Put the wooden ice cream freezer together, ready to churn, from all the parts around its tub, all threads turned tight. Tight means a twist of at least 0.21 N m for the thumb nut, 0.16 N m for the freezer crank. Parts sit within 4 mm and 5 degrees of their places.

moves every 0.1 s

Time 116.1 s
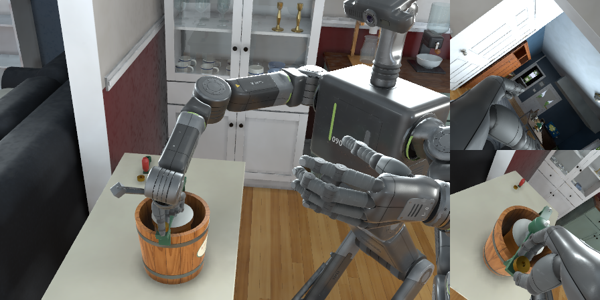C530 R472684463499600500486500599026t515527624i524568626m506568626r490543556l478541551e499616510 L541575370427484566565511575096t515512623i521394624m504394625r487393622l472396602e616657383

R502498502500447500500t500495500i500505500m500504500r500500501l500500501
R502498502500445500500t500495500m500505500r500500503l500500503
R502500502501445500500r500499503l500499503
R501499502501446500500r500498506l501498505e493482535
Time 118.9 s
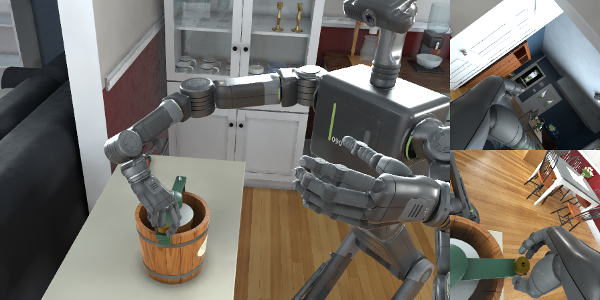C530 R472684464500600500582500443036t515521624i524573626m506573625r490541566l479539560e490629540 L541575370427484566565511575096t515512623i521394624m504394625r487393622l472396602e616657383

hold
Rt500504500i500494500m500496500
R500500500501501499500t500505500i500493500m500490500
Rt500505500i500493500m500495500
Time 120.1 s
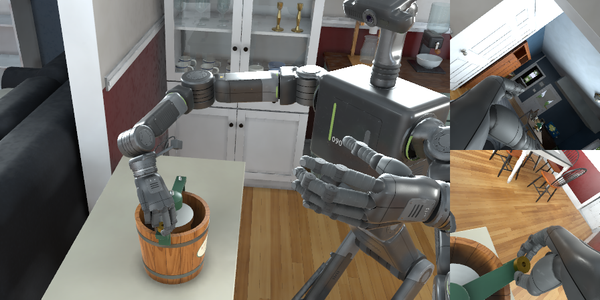C530 R472684464499600501546502411022t515528624i524564625m506566625r491540563l479539557e490626553 L541575370427484566565511575096t515512623i521394624m504394625r487393622l472396602e616657383

R500498502499543500500m500493498
R500499502499540500500i498493498m500493498r499500497l500500498e503477519
R501499502499537500500t501509498r499500497l500500498
R501498502500534500500
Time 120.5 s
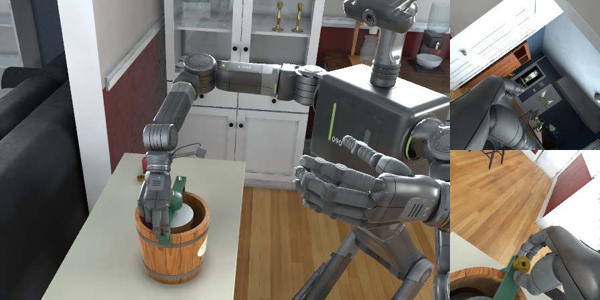C530 R472684464500600501491501400021t515529624i524565625m506566625r490540559l479539554e490618562 L541575370427484566565511575096t515512623i521394624m504394625r487393622l472396602e616657383

R501499502500534500500e501491502
R501499502500536500500r500501498l500501498
R501499502500538501500
R501499502500541501500
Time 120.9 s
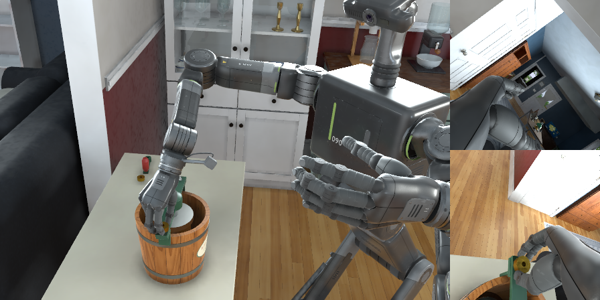C530 R472684464501600501445501416021t515529624i524565625m506566626r490541557l479541552e490615561 L541575370427484566565511575096t515512623i521394624m504394625r487393622l472396602e616657383

R501499502500547501500r500502499l500501499
R501499502500552500500
R501499501501555500500e496504457
R501499501501556500500
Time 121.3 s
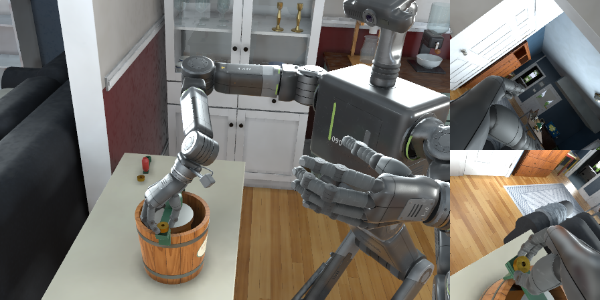C530 R472684464501600500405501470021t515529624i524565625m506566626r490543556l478542551e489617549 L541575370427484566565511575096t515512623i521394624m504394625r487393622l472396602e616657383

R501498501501556501500e502505447
R501498501501555501500
R501499502501555501500e507508453
R502500502501555500500e510499451
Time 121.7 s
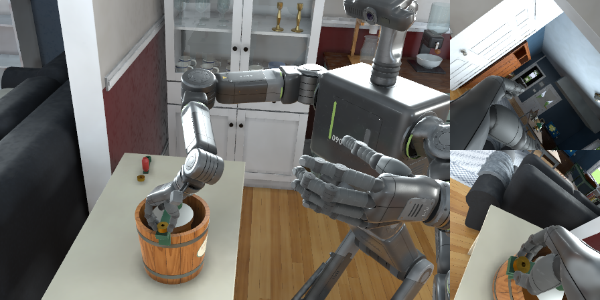C530 R472684464500600500411500546021t515528624i524564625m506565625r490543556l478542551e491620530 L541575370427484566565511575096t515512623i521394624m504394625r487393622l472396602e616657383

R502499501501555500500e513487454
R501498501500555500500t499510498e515485457
R501498501500555500500
R501498501500552500500e514506468
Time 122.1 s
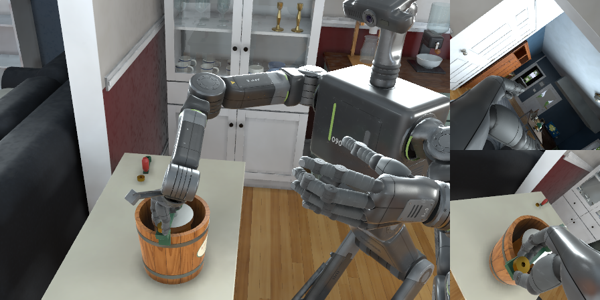C530 R472684464500600500469500595022t515528624i524564625m506566626r490543556l478542551e497617513 L541575370427484566565511575096t515512623i521394624m504394625r487393622l472396602e616657383

R502499501500544500500
R501498501500533500500e511501481
R501499501500518500500
hold
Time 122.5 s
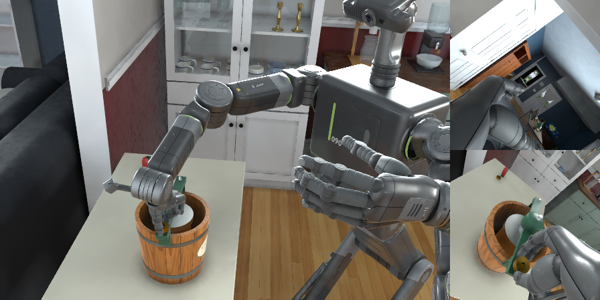C530 R472684464500600501517499599022t515528625i524564625m506565626r490543556l478542551e501619505 L541575370427484566565511575096t515512623i521394624m504394625r487393622l472396602e616657383

hold
R502498501499499500500t499510497i499494499
hold
hold
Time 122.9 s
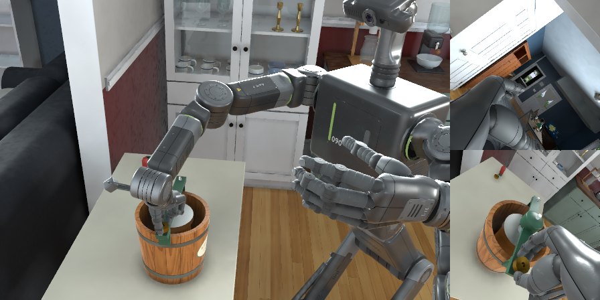C530 R472684464500600501518499598022t515528624i524564626m506565626r490543556l478542551e501619505 L541575370427484566565511575096t515512623i521394624m504394625r487393622l472396602e616657383

R501499502500500500500
hold
hold
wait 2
R501499500499498500500t500506499i500497499m500497499
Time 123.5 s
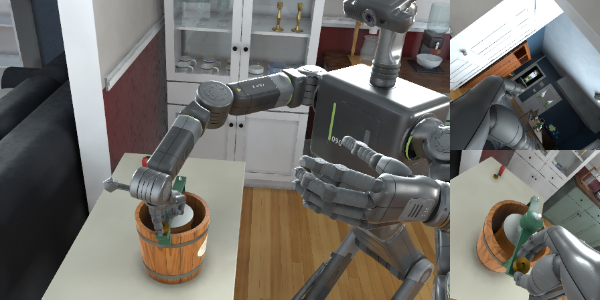C530 R472684464500600501519499598022t515527624i524563626m506565625r490543556l478542551e501619505 L541575370427484566565511575096t515512623i521394624m504394625r487393622l472396602e616657383

R502499500499496500500t500501500i500499500m500499500
R502499500499486500500t500499500i500501500m500501500
R501499500500473499500t499498500i499501500m500501500
R501500501500459499500t499498500i499502500m500502500
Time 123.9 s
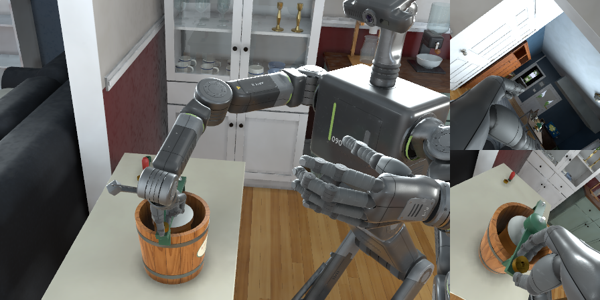C530 R472684463500600501500499600025t515526625i524566626m506566626r490543556l478542551e500617507 L541575370427484566565511575096t515512623i521394624m504394625r487393622l472396602e616657383

R500500501499448500500t500497500i500502500m500503500e491478523 Le500500500
R500499502499443500500t500495500i500508499m500506500r500498502l500499501
R500498502500442500500r500498506l501498505
R501499502500442500500t500498500i500504499r500500505l500499504e491480536
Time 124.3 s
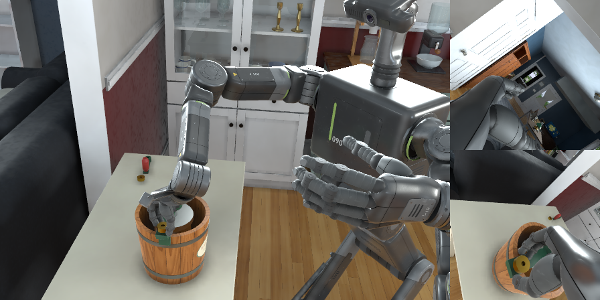C530 R472684464500600501431500572036t514521625i524573625m506572626r490541558l478540553e496608518 L541575370427484566565511575096t515512623i521394624m504394625r487393622l472396602e616657383

R501499502500443500500r500499503l501498503
R501499502500442499500i500499500r500500502l500499504e493485544
R501499502500442499500r500500502
R501499502499443500500m500500499r500500502l500501503e496494549
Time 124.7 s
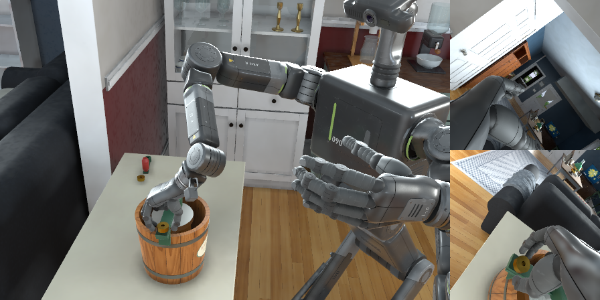C530 R472685464500600501400500500037t514521625i524573625m506573626r490541563l478539558e492602535 L541575370427484566565511575096t515512623i521394624m504394625r487393622l472396602e616657383

R500499502499443500500r500500502l501500502
R500498502499444500500r500500502e501498543
R500500503500447499500r500500502e503495531
R499499502500456499500e504490517
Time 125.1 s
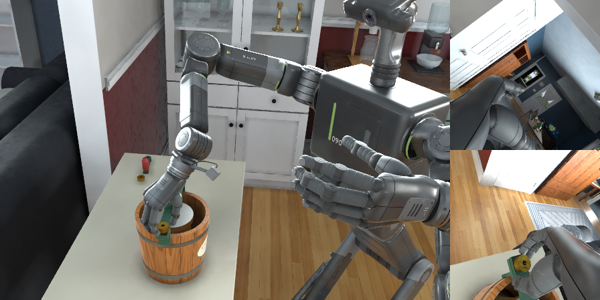C530 R473685464500600502430501429037t515521625i524573625m506573625r490541565l479539560e492601552 L541575371427484566565511575096t515512623i521394624m504394625r487393622l472396602e616657383

R498498501499467500500
R499498500499474500500
R499498500499475500500
R499498500499474500500e496524512
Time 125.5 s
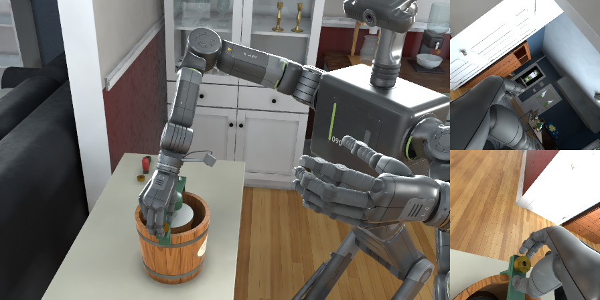C530 R472684464500600501465501406037t515521625i524573625m506573625r490541566l479539560e492599555 L541575370427484566565511575096t515512623i521394624m504394625r487393622l472396602e616657383

R499499501500472500500e494542516
R499500503500470500500e495547512 Le500500500
R500500502500469500500e497543505
R500499501500464500500e498543494
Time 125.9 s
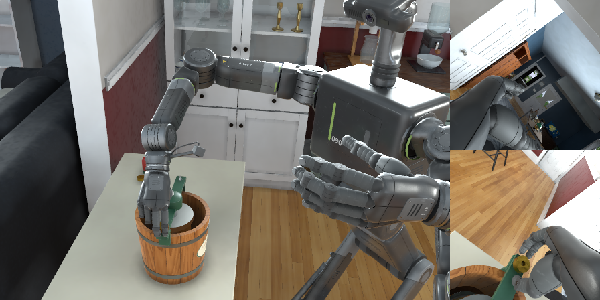C530 R472684464500600501505501400037t515521625i524573625m506573625r490541566l479539560e490616559 L541575371427484566565511575096t515512623i521394624m504394625r487393622l472396602e616657383

R501499501500456500500e497541478
R501499501499453500500
R501499500499458500500
R501498500499469500500
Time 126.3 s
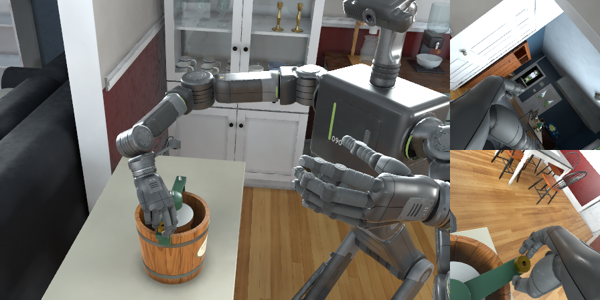C530 R472685464500600500561500421037t515521625i524573625m506573625r490541566l479539560e490628549 L541575370427484566565511575096t515512623i521394624m504394625r487393622l472396602e616657383

R501499500500483500500
hold
hold
hold
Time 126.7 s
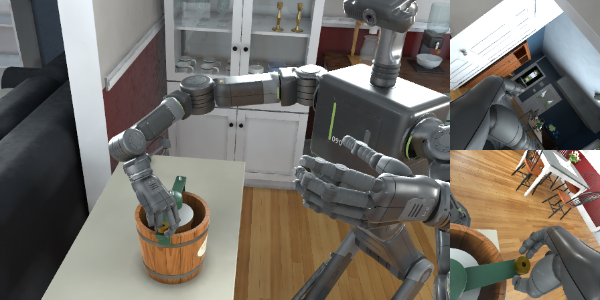C530 R472684464500600500572500431037t515521625i524573625m506573625r490541566l479539560e490629544 L541575370427484566565511575096t515512623i521394624m504394625r487393622l472396602e616657383

R500498501500501501500t500502500i500499500m500499500
Rt500508500i500493500m500493500
Rt500506500i500489500m500490500
R501499502500501500500t500505500i500495500m500496500
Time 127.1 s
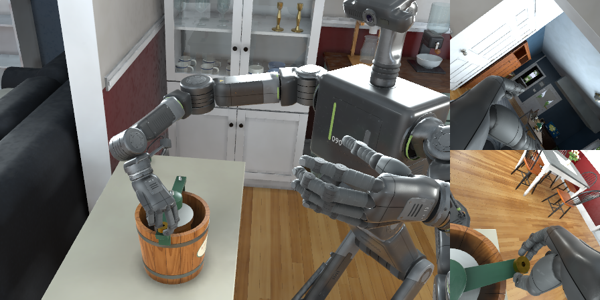C530 R472684464500600500572500430025t515526625i524567625m506567625r490541566l479539560e490629545 L541575370427484566565511575096t515512623i521394624m504394625r487393622l472396602e616657383

Rt501500500i500496500
R500499502500503500500t501505499i500500499m500499500
R501499502500511500500t501509498i499497499m500496499r500500498l500501498
R501499502500521500500r500500497l501500497e500495521
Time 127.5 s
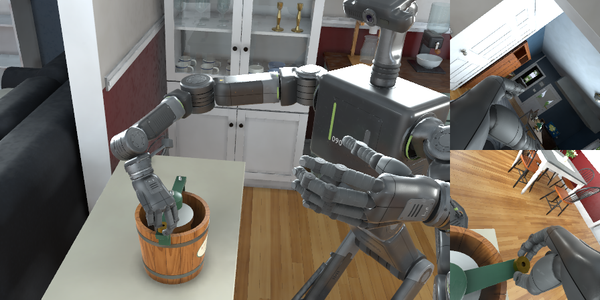C530 R472684464500600501567501426023t515528624i524565625m506567625r490541565l479539559e490628547 L541575370427484566565511575096t515512623i521394624m504394625r487393622l472396602e616657383

R501499502500535501500i499496499m500495498l501500497
R500499502499545501500r500500497l501500497
R500498502499545500500t501508498m500494498r500500497e503480529
R500498502499540500500t501509498i499495499m499493498l500500498
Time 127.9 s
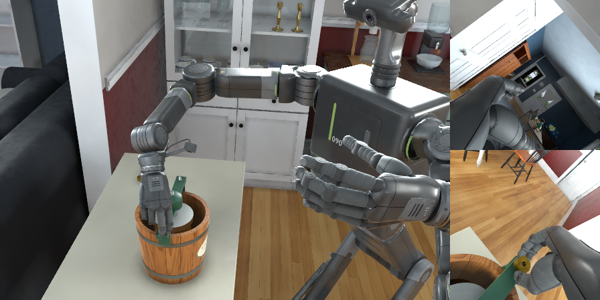C530 R472684464500600501518501402022t515529624i524565625m507567625r490541561l480539555e490623559 L541575370427484566565511575096t515512623i521394624m504394625r487393622l472396602e616657383

R500499501499536500500t501509498r500500497l500500498
R500499501499535500500m499492497l500500498
R501499502500534500500r499501497l500501498e501491503
R501499502500534500500
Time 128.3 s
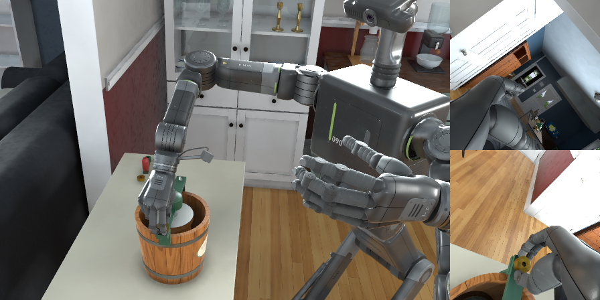C530 R473684464500600500469500405021t515529624i523565625m506567625r490541558l479539553e491617563 L541575370427484566565511575096t515512623i521394624m504394625r487393622l472396602e616657383

R500499502500538500500m500492497l500501499
R500499502500542501500r500501499l500501499
R500499502500546501500
R500499502500549500500
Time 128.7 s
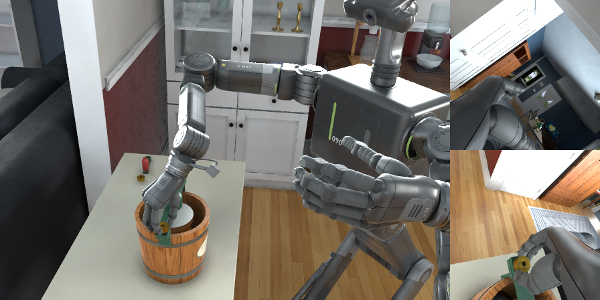C530 R473684464500600500423499436021t515529624i524566625m506567625r490542557l478541552e490618558 L541575370427484566565511575096t515512623i521394624m504394625r487393622l472396602e616657383

R500499502500552500500r500501499l500501499e496503460
R500499502501554500500
R501499502501553500500
R501499502500552500500t498506498i500496499m500495498e503507454
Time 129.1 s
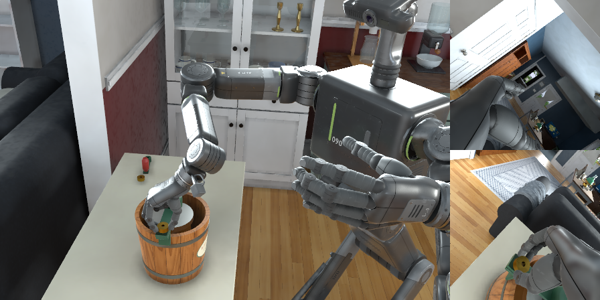C530 R472684464500600500400500503021t516529624i524565625m506566625r490543556l478542551e489620541 L541575370427484566565511575096t515512623i521394624m504394625r487393622l472396602e616657383

R501499502500553500500
R501499502501553500500t498507498m500494498e509499453
R502499502501546500500t499509498i499496499e510488458
R502498502500537500500t499510498i499495499m500493498e509484467
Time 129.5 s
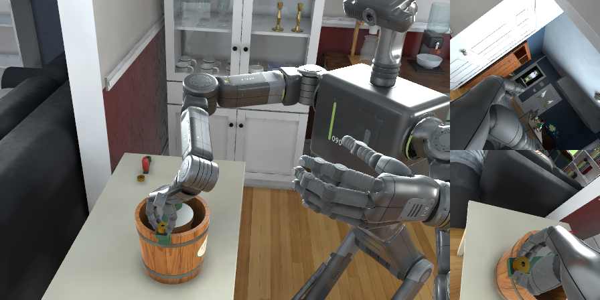C530 R472684463500600500427499568022t515528624i524565625m506566625r490543556l478542551e493620523 L541575370427484566565511575096t515512623i521394624m504394625r487393622l472396602e617656383

R502498502500531500500e509486474
R501499502500527500500e509488476
R501499502500527500500t499510497
R501498502499527500500
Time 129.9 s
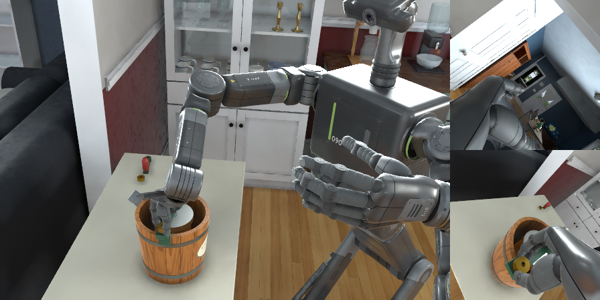C530 R472684463499600500460499592022t515528624i524564625m507566625r490543556l478542551e496616514 L541575370427484566565511575096t515512623i521394624m504394625r487393622l472396602e617657383

R501499502499527499500
R501499502500527499500e508504485
R502499502500527500500
R502498501499527500500t503511497i499497499e507502485
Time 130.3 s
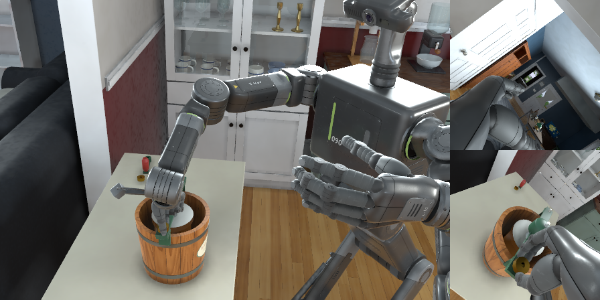C530 R472684464499600501497499600022t512528624i525564625m507565625r490543556l478542551e499618508 L541575370427484566565511575096t515512623i521394624m504394625r487393622l472396602e617656383

R501499501499520500500
R499498501499510500500t504509498m499498499
Rt505507499
Rt505508499
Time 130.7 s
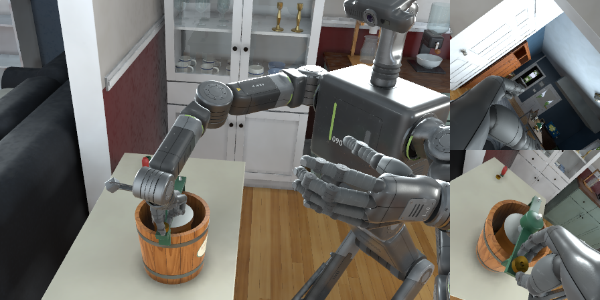C530 R472684463500600500516500599021t512529624i524565625m506564625r490543556l478542551e500619506 L541575370427484566565511575096t515512623i521394624m504394625r487393622l472396602e616656383

R500499502t505509498i499494498m500497498
Rt506510497m500496498
Rt506510498
Rt504507499i499496499m500498500
Rt501502500i500499500m500499500
R500499502500497500500t500499500i500501500m500501500
R500499501500487500500t500499500i500501500m500502500
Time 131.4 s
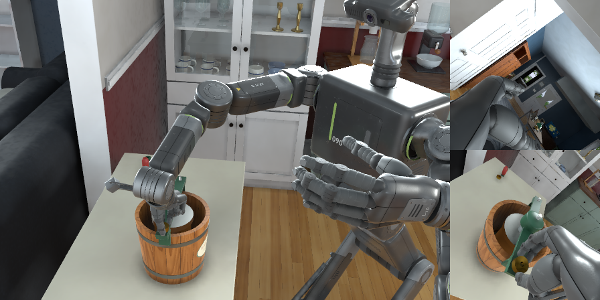C530 R472684464500600500514500599022t512528624i525566625m506564625r490543556l478542551e500619506 L541575370427484566565511575096t515512623i521394624m504394625r487393622l472396602e616656383

R500499501500474500500t500498500i500502500m500502500
R500499501500460500500t500498500i500503500m500503500
R501499502500450500500t501494500i500506500m500506500r500499502l500499501e491480522
R501499502500445500500t502495500i499505500m500507500r500499504l500498504
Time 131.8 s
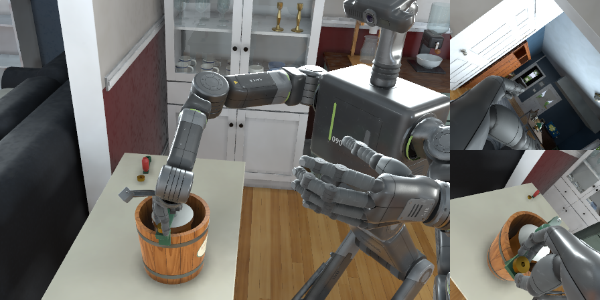C530 R472684464500600500464500593030t512524624i525570625m506569625r490542556l478542551e497613513 L541575370427484566565511575096t515512623i521394624m504394625r487393622l472396602e616656383

R502499502500445500500m500504500l501497504
R502499502500445500500t502499500r500499506l501499505e492480533
R501499502500445500500
R501499502500444500500r500500503l500500503
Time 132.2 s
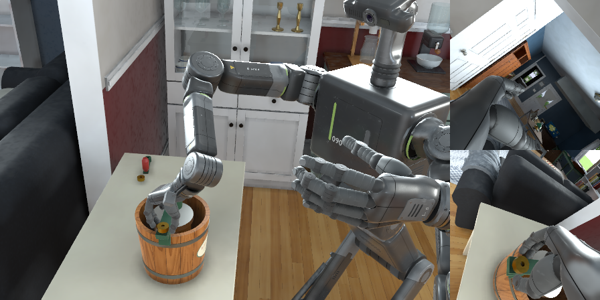C530 R472684464499600500409500541037t514521624i524573625m506573625r490541563l478539557e493605526 L541575370427484566565511575096t515512623i521394624m504394625r487393622l472396602e616657383

R501499502500446500500r500500502e495490543
R501498502500455500500r500500502l500500502
R501499502500466500500
R500499501500482500500l501500501
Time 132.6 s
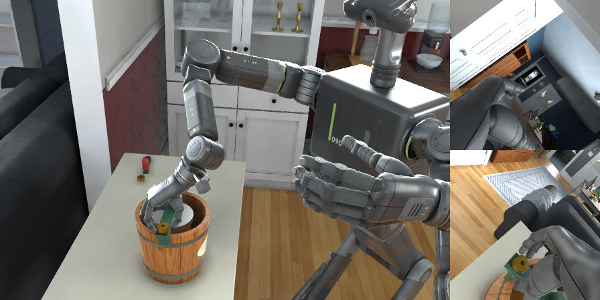C530 R473684464500600500403500478037t515521624i524573625m506573625r490541565l478539559e491603542 L541575371427484566565511575096t515512623i521394624m504394625r487393622l472396602e616657383

Rr500499501
hold
hold
R501499501i500499500m500501501
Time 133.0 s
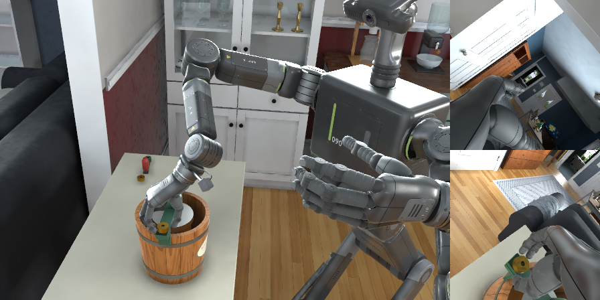C530 R472684464499600500404500472037t515521624i524573625m506573625r490540566l479539560e491603543 L541575370427484566565511575096t515512623i521394624m504394625r487393622l472396602e616657383

Rt500506500i500494500m500495501
Rt500512500i500488500m500489500
Rt500511500i500489500m500488500
R500500500t501505499i499497499m500497499r500500499
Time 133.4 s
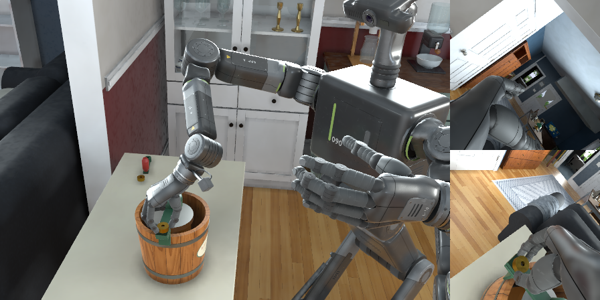C530 R472684464499600500404499473023t515528625i524566626m506566626r490540566l479539560e491603543 L541575370427484566565511575096t515512623i521394624m504394625r487393622l472396602e616657383

Rt502516494i498493497m500493496r500500497l500500498
R502500500499501499500t504529488i498487495m500488493
Rt504530488i498486495m500487494r500500497l501500497
Rt504530487i498483494m499483493r500500497
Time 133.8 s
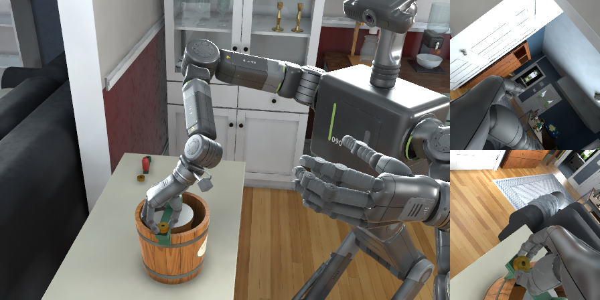C530 R473684464500600500404500474020t515530624i524565625m506567625r490540563l479539557e491603543 L541575370427484566565511575096t515512623i521394624m504394625r487393622l472396602e616657383

Rm499483493r500500497l501501497
R500499501500501500500r500500497
R500499501500505500500r500500497l500500498
R500499500500509500500r500501497l500500498
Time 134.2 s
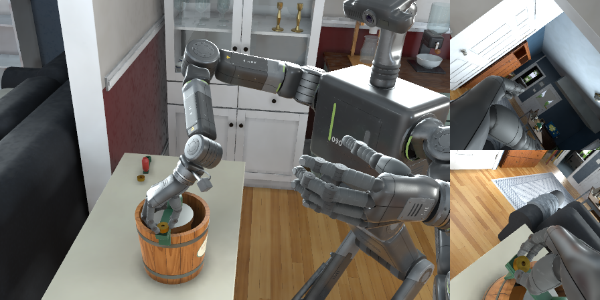C530 R473684464500600500403500476019t515531624i525565625m505566625r491540560l479540554e491603542 L541575370427484566565511575096t515512623i521394624m504394625r487393622l472396602e616657383

R501499500500511500500
R501499500500511500500
R501499501500511500500r499501499l500501499
R500499501500512500500e501499489
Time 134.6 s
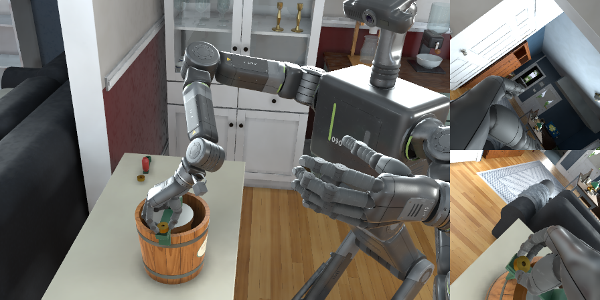C530 R473684464500600500400500491019t514531623i525564625m505566625r490541557l479540552e491604539 L541575370427484566565511575096t515512623i521394624m504394625r487393622l472396602e616657383

R500499501500512500500
R501499501500512500500t505523491i497488496m501487495r500501499l500501499
R501499501500512500500t504521493i497489497m501488496
R501499501500511500500r500501499
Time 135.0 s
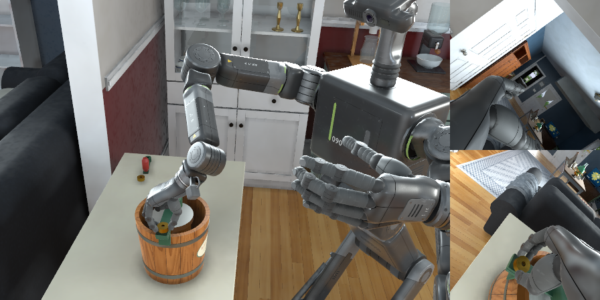C530 R472684464500600500400500508020t514530624i524565625m506566625r490542556l478542551e492604534 L541575370427484566565511575096t515512623i521394624m504394625r487393622l472396602e616657383

R501499501500511500500t504523492m499487495r500502499
R501499501500512500500t505526490i498486495m499485494
R501499501500512500500t505527490
R501499501500511500500t505528489i498485495m500484494e502501488
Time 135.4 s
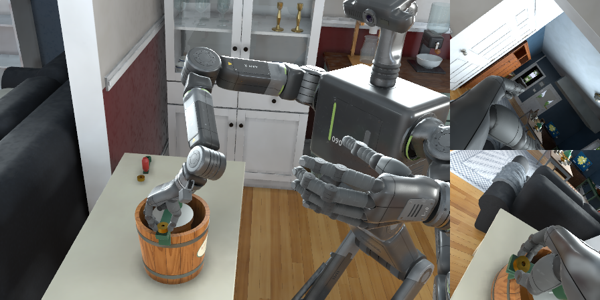C530 R472684463500600500403500524020t514530624i524564625m506566625r490543556l478542551e492605530 L541575370427484566565511575096t515512623i521394624m504394625r487393622l472396602e616657383

Rt505531488i497484495m500483493
Rm499483493
Rt506530487
Ri497484494
hold
R500499501500501500500t503516495i498492498m500491497
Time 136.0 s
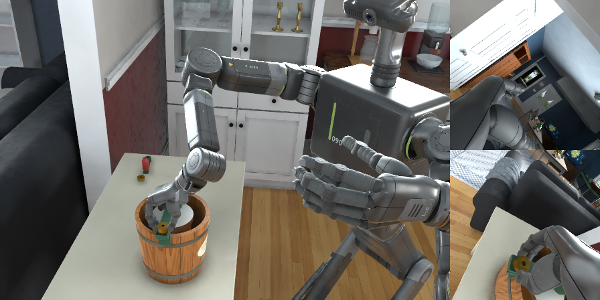C530 R472684463500600500404500529019t514531624i524565625m505567625r490544556l478542551e493605529 L541575370427484566565511575096t515512623i521394624m504394625r487393622l472396602e616657383

Rt500499500i500500501m501500500
Rt500499500i500501500m500501500
Rt501499500i500501500m500501500
Rt501499500i500502500m500501500
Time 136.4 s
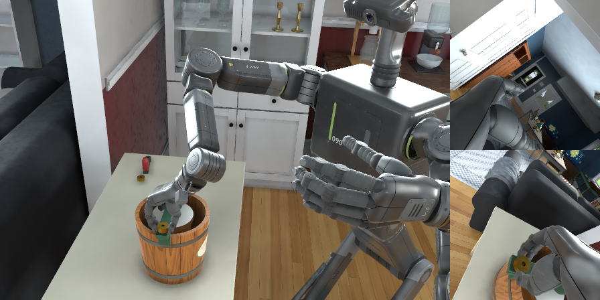C530 R472684463500600500405500530024t513528624i524567626m505569626r490544556l478542551e493605528 L541575370427484566565511575096t515512623i521394624m504394625r487393622l472396602e616657383

Rt500498500i500503500m500502500
Rt501491500i500509499m500508499r500498504l501498502
Ri499507499l501497503
Ri499504500m501503500r500498507l500498505
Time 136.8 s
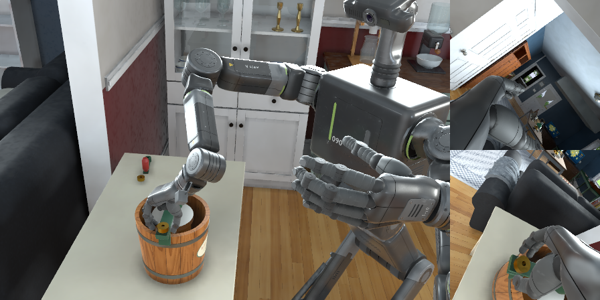C530 R472684463500600500405500530040t514520624i524575625m506576625r490541559l479539554e493605528 L541575370427484566565511575096t515512623i521394624m504394625r487393622l472396602e616657383

Rr500500504l500499504
Rr500500504
Rm500499500l501500502
Rr500500502
Rl500500502
Rr500499501
Rt501502501i500498500m500498500r500499501
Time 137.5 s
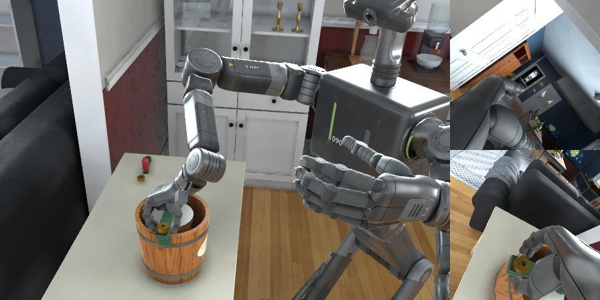C530 R472684463500600500405500530040t514519624i523575626m506575625r490541565l479539559e493605528 L541575370427484566565511575096t515512623i521394624m504394625r487393622l472396602e616656383

Rt501503500i500497499
R500499502499498499500t500501500i500499500
R500498502499492499500
R500498502500484500500
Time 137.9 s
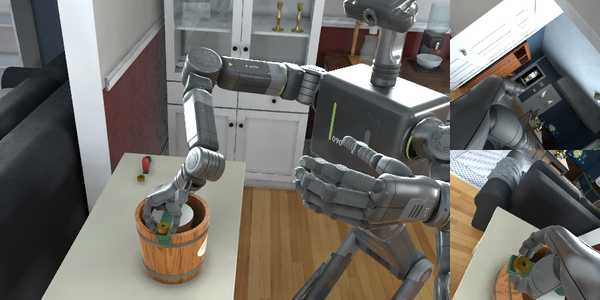C530 R472684463501600499403501526037t515521624i523573625m506573625r490540566l478539559e492605530 L541575370427484566565511575096t515512623i521394624m504394625r487393622l472396602e616657383

R501499502500476501500
R501499502500470500500e498495524
R501499502500472500500
R500499502499478500500
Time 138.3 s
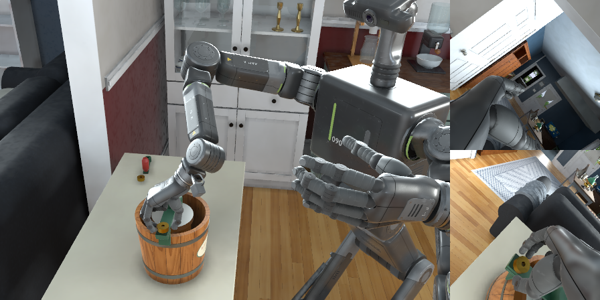C530 R472684464500600500401500490037t515521624i523573626m506573625r490540566l478539559e491603539 L541575370427484566565511575096t515512623i521394624m504394625r487393622l472396602e616657383

R500499501499487500500
R500499501
hold
hold
